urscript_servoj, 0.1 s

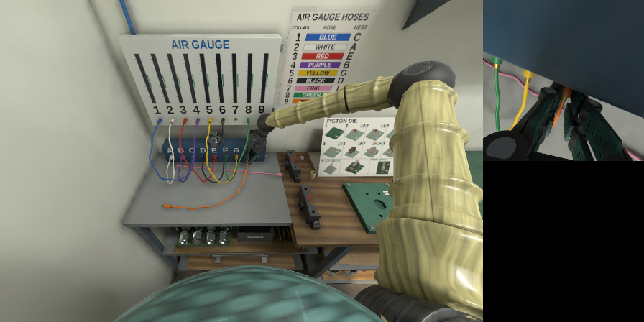R joints 112 39 43 97 -57 -42 45, 785 -183 921, 4 33 -94, -17 -93 -33, 13. Torso joints 712. Base. Camera 128 -16 1564, 70 -14 -70, -19 -98 0
servoj([1.9582, 0.6753, 0.7476, 1.6908, -0.9895, -0.7401, 0.7890])
rq_move(224)
set_torso([0.712])
set_base([0.000, 0.000, 0.0000])

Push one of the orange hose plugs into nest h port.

servoj([1.9585, 0.6705, 0.7476, 1.6766, -0.9964, -0.7281, 0.7889])
rq_move(255)
set_base([0.000, 0.000, -0.0004])
